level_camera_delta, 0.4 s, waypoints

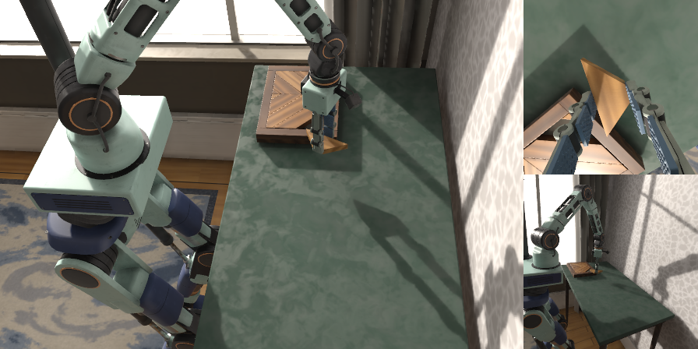R 71 909 859, -1 100 0, -53 -1 -85, 42. Base. Camera 1000, -6 77 64, 100 8 0

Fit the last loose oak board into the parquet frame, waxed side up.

R498501570501413500490 B500500500
